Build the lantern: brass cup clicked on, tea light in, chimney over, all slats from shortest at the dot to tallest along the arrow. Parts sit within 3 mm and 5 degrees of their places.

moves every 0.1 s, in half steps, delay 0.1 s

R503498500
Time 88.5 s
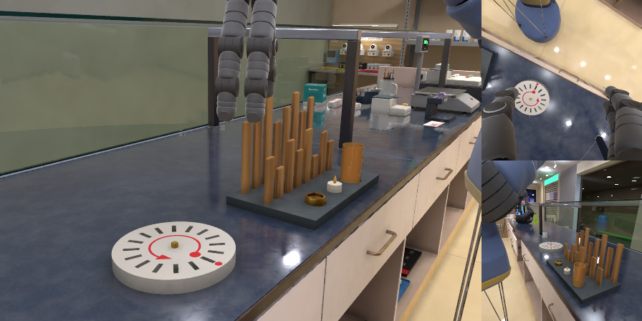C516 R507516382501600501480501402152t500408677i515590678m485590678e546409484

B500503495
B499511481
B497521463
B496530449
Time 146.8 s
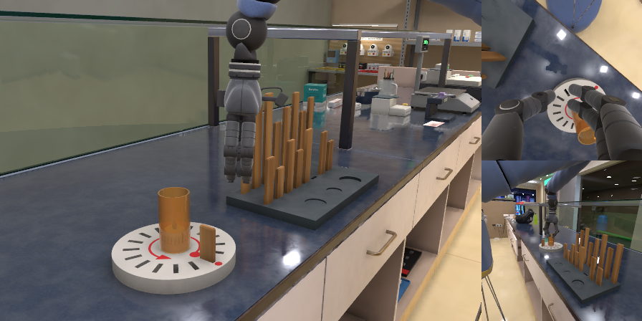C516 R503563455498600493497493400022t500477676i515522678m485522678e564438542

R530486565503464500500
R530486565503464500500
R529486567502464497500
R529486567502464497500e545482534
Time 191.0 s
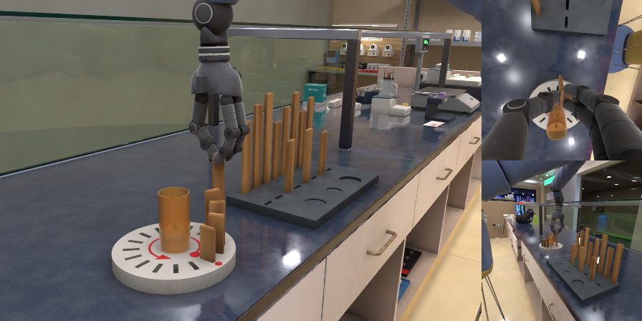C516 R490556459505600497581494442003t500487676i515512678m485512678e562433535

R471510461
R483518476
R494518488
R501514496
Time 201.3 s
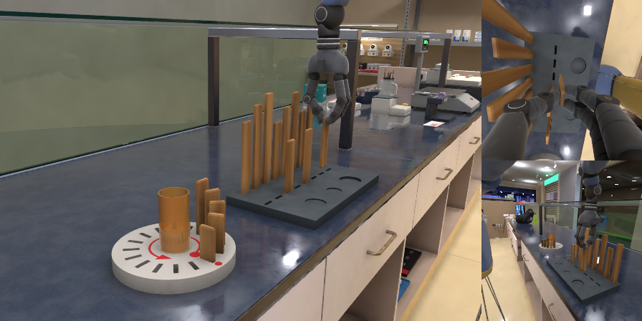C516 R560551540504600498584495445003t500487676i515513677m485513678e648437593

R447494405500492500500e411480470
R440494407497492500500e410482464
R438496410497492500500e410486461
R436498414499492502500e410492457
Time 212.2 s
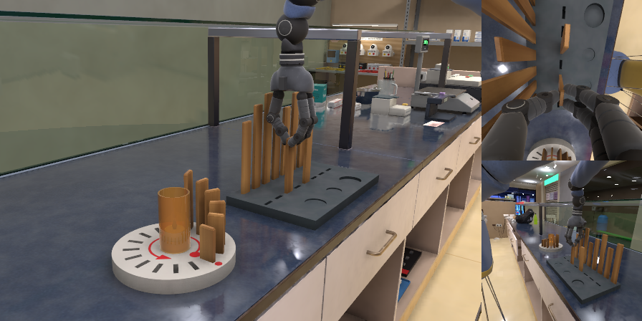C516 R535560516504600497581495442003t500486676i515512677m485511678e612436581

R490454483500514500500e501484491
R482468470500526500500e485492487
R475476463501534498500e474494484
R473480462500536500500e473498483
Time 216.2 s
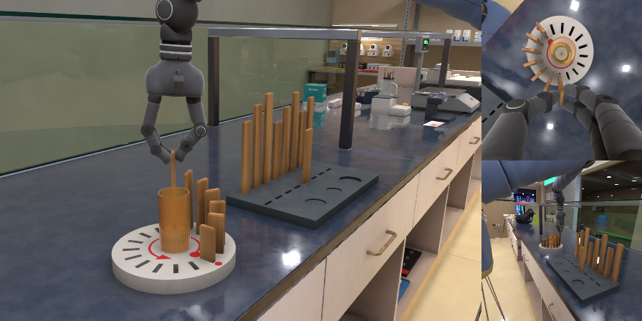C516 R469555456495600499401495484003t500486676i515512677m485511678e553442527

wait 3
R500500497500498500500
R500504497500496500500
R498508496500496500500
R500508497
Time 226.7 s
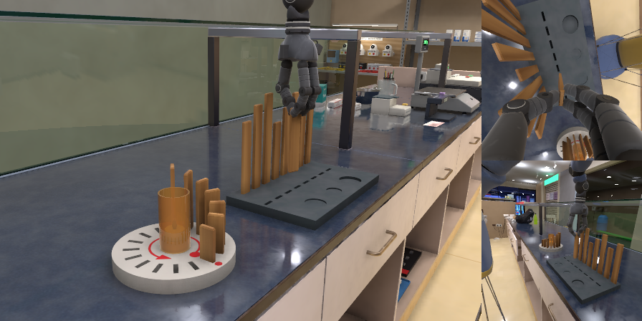C516 R536542518503600496556495417003t500486676i515512678m485511678e621424578

R437494447500536500500e436506473
R435498450500536500500e435510471
R431498452499536502500e437512471
R431498452499536502500e437514471
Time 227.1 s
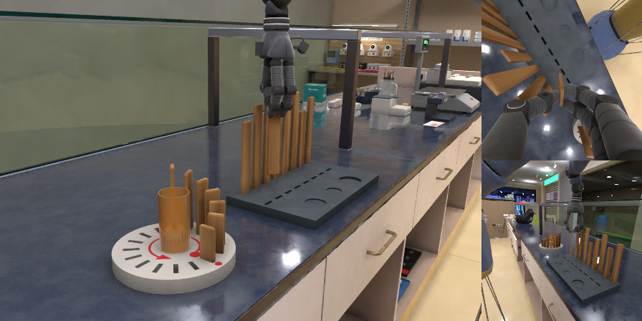C516 R521541507502600496530495405003t500486676i515512678m485511678e606424570

R431500452499536502500e437514468
R430502454499538502500e436516465
R430500454499536502500e439518462
R428500452500536503500
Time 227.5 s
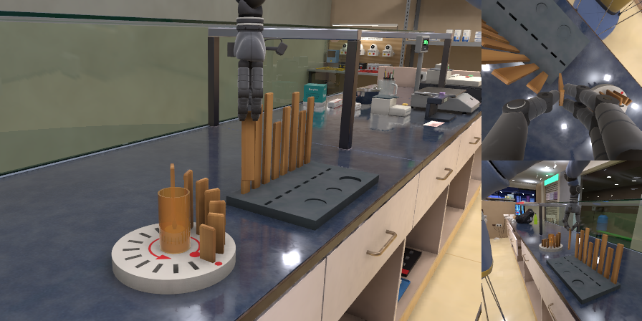C516 R505542497501600495502495400003t500486676i515512678m485511678e592426562

R430502454502536501500
R431502452500536500500
R429502451499536502500
R431502452500536503500e444518451
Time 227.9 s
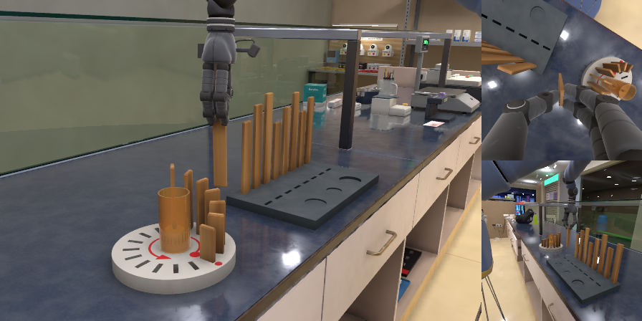C516 R489543487500600495474495404003t500486676i515512678m485511678e577430551

R431502452500536503500e445518447
R432500450500536503500e446522445
R435502450500536503500e447526446
R442504447500536503500e450522443
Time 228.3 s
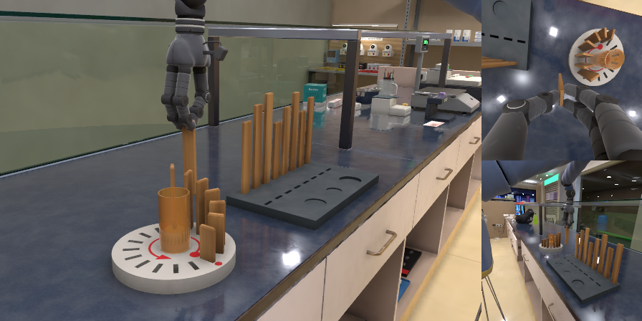C516 R473544477498600496448495415003t500486676i515512678m485511678e565434539

R452504442500536500500e458504434
R463504438500536500500e464500436
R479506432500534503500e470512452
R496512436500530503500e473522469
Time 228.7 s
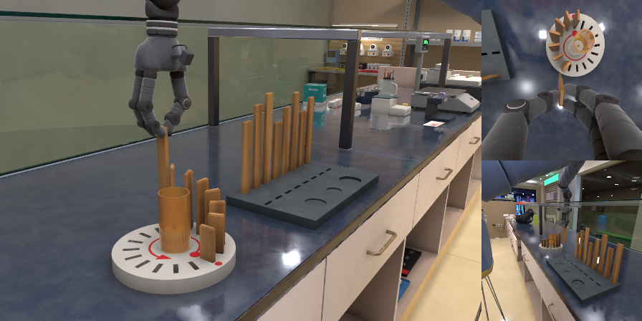C516 R461545464498600496426496433003t500486676i515512678m485511678e555435525

R506520450499522502500e478524482
R506524467499512502500
R505524482
R503516492500502500500
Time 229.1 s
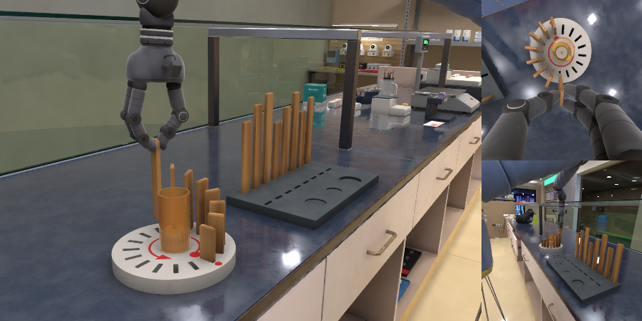C516 R461550454496600497416495446003t500486676i515512678m485511678e551439520

hold
R501500498
hold
hold
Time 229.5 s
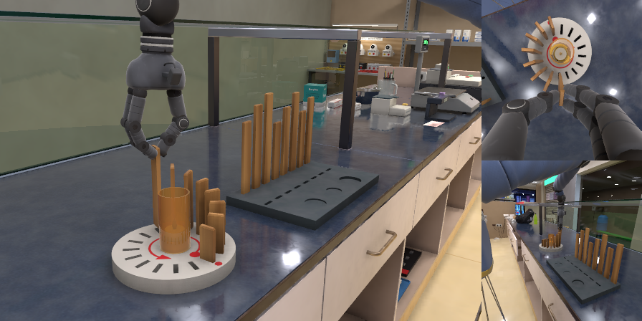C516 R461552453496600497415495447003t500486676i515512678m485511678e550441520

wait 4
R502500497
R503504500500498500500
R503508500500496500500
R503508500
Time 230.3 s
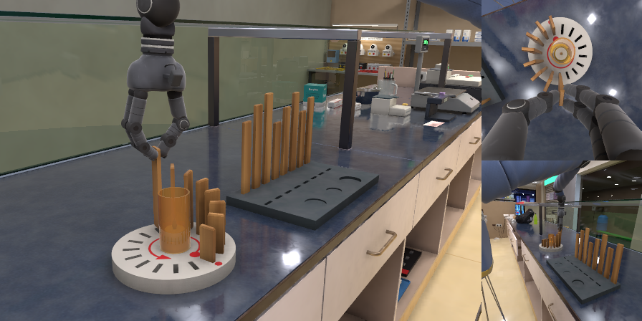C516 R462553453496600497416495446003t500486676i515512678m485511678e550441521

R502508497
R501506496
R501506496
R501508496502500501500
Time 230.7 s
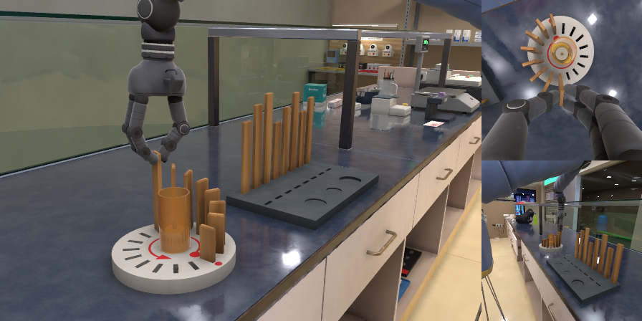C516 R462555453496600497416495446003t500486676i515512678m485511678e550442521

R501508496503500500500
R502508494503500500500
R500508493503500500500
R501508496
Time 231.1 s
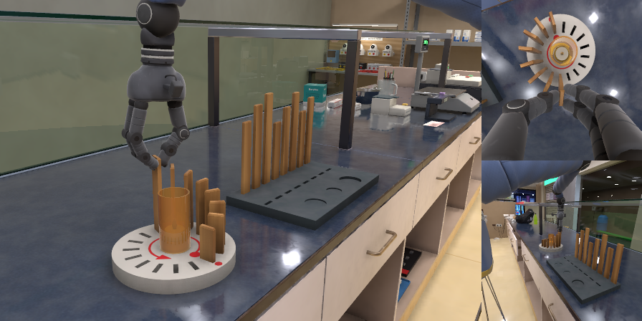C516 R462558453496600498416496446003t500486676i515512678m485511678e549443520

R501506496502500501500
R502506497502500501500
R502504497
hold
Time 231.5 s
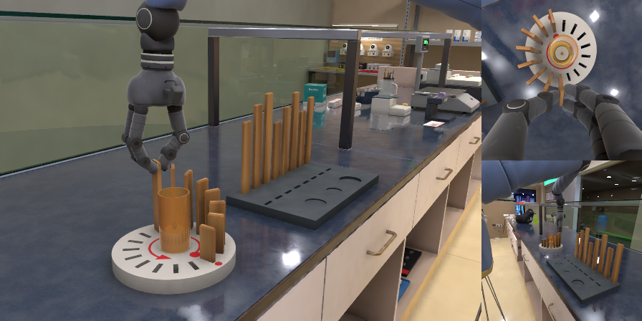C516 R462559452496600500416496446003t500486676i515512678m485511678e548444519

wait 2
Rt500508497i500494498m500494498
Rt500502500i500499500m500499500
Rt500499500i500501500m500501500
Rt500498500i500503500m500502500
Rt500496500i500504500m500503500
Ri500503500
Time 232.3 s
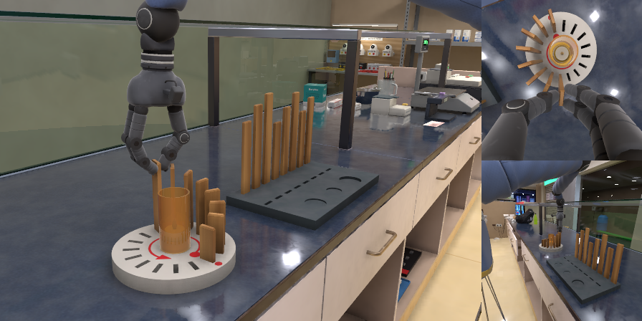C516 R462559452496600500416496446006t500485677i515514678m485513678e548444519

Rt500498500i500501500m500503500
Ri500501500
R501494498m500502500
R501482498
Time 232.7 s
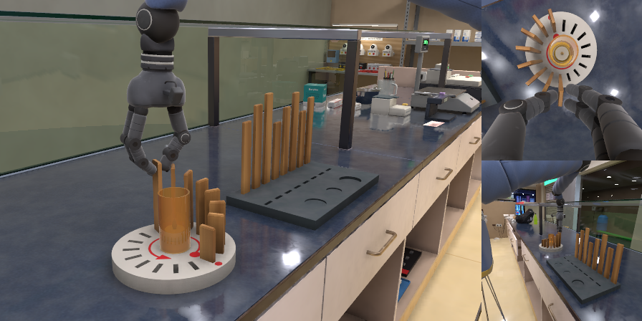C516 R462560452496600500416496446012t500482677i515516678m485516678e548445519

R503466500t500495500i500505500m500505500
R508452503500496500500e513472499
R518448513500490500500
R538456534500480500500
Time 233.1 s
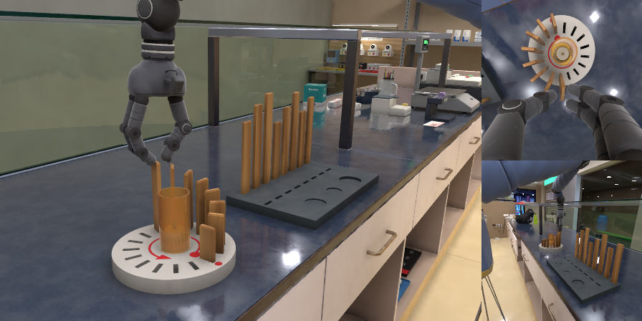C516 R462553453496600499417496444019t500479677i515520678m485520678e550440519

R554468552500470500500
R561476560500464500500e551470560
R563478561501464498500e554470559
R565480557501464498500e554476559
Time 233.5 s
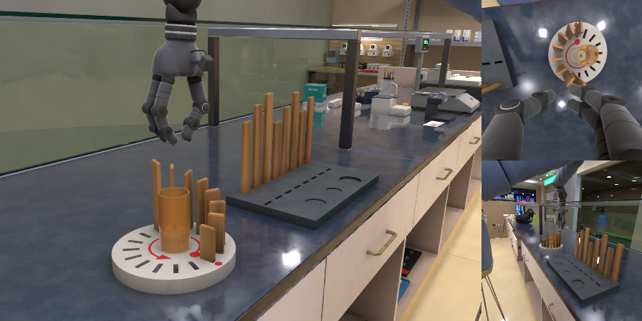C516 R473546463495600499431496428022t500477677i515521678m485521678e560432531

R563482556501464498500e556478559
R562484558501464498500e558482557
R563484561500464497500e559482556
R564484559500464497500e560484554
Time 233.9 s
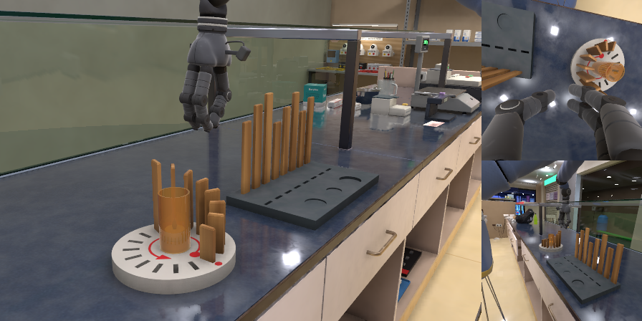C516 R487542477496600498453496412022t500477677i515521678m485521678e574427545

R562484558501464498500e562484551
R562484558501466498500e564486547
R564484559500466497500e566488546
R562484558500464497500e567488544
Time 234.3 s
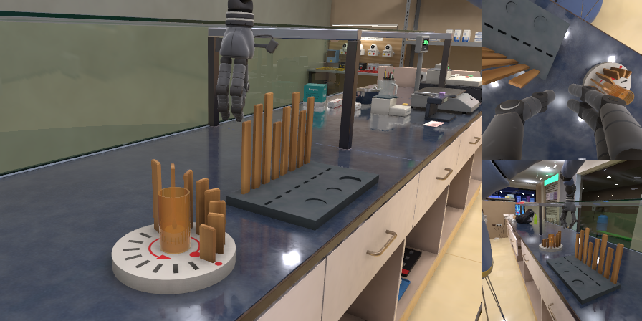C516 R501539491497600496479496402022t500477677i515521678m485521678e589422557

R562486558501464498500e565488540
R562486558501464498500e566490539
R560484557501464498500e567492537
R559486558501464498500e566494534
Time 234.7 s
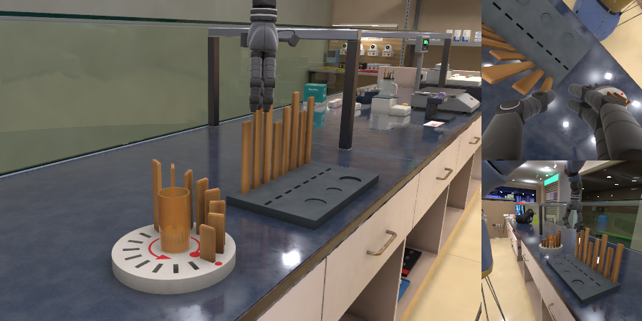C516 R515536504499600495507495400022t500477677i515521678m485521678e605419566

R558486557501464498500e565494529
R556488559501464498500e562496526
R550490557501466498500e558500526
R542496556501466498500e548502522
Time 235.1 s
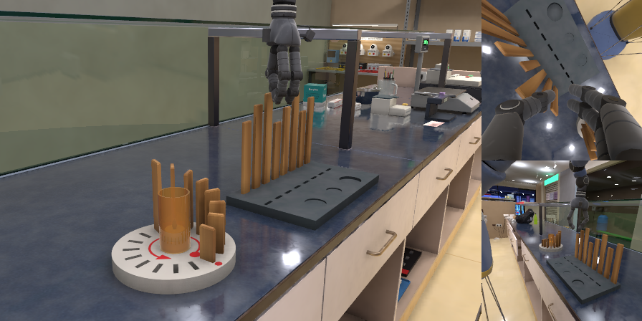C516 R528534518500600495535495406022t500477677i515521678m485521678e621418573

R530502555501464498500e536504515
R514510554501464498500
R497518549503464500500
R482528546503464500500
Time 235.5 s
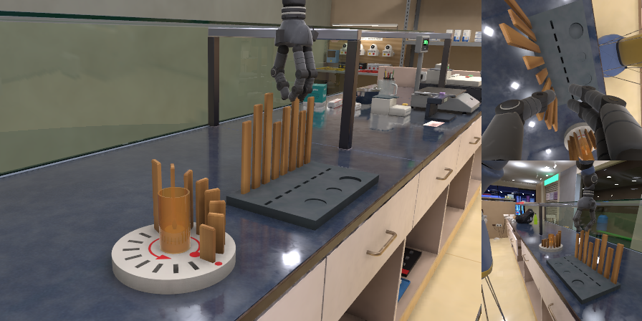C516 R535535531502600495559494419022t500477677i515521678m485521678e630418577

R475536543503466500500
R473542535503470500500e470530508
R477540526502476501500e473546521
R488532511e482542522
